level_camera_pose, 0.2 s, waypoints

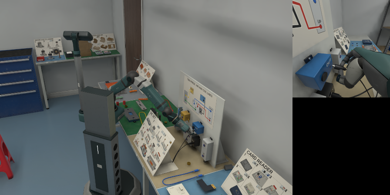R 328 1016 1499, 69 71 16, 26 -4 -96, 3, tips 13 33 107, 19 56 107, 6 46 62. Base. Camera 2063, 0 44 90, 100 0 0
R582754625569571516526496404003t500500500i500500500m500500500 B500500500

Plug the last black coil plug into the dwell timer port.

R582754625563575521525506403000t503510495i502489493
